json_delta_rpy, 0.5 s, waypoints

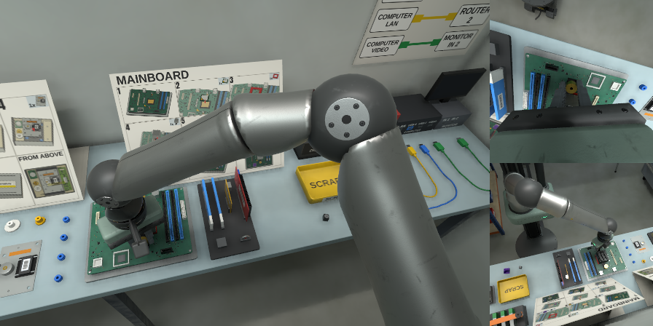R 440 371 49, 0 0 -100, -35 94 0, 21. Base. Camera 135 258 668, 60 -20 -78, -24 -97 6

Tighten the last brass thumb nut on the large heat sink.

{"arm": {"position": {"x": -0.1, "y": 0.0, "z": 0.1}, "rotation": {"roll": 0.0, "pitch": 0.1, "yaw": -58.9}, "grip": 0.00}, "base": {"forward": -0.1, "left": 0.0, "turn_left": 0.0}}
